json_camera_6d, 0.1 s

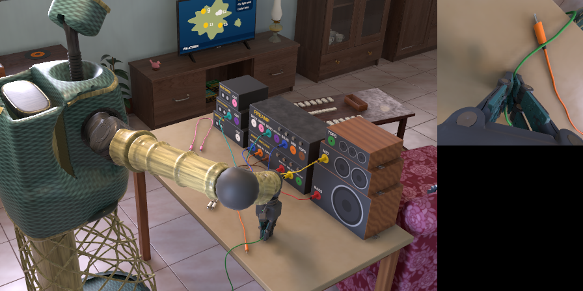R 178 325 2035, -1 86 51, -79 -32 52, 2. Base. Camera 1350, 1 -86 -52
{"arm": {"position": [0.178, 0.325, 2.035], "rotation": [-0.612, 0.396, -0.684, -0.790, -0.322, 0.521], "gripper": 0.002}, "base": [0.000, 0.000, 0.000]}

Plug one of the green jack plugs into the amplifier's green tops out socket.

{"arm": {"position": [0.178, 0.325, 2.035], "rotation": [-0.612, 0.396, -0.684, -0.791, -0.322, 0.521], "gripper": 0.000}, "base": [0.000, 0.000, 0.000]}
